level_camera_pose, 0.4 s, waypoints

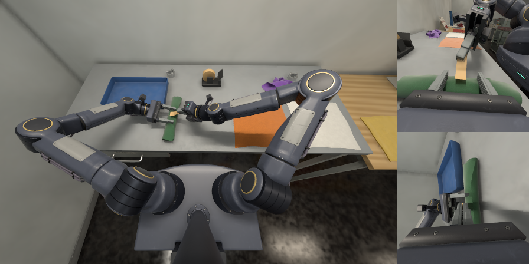R -94 554 400, -76 49 42, 52 85 -5, 2. L -137 587 397, 97 24 -9, -9 1 -100, 70. Base. Head 0 63. Camera 1489, 0 89 45, 100 0 0
R476638350424549542552585495002 L466647349597524491491501400070 B500500500 E500500

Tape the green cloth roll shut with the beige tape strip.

R476641350423548541551586495000 L466647349597524491491500400070
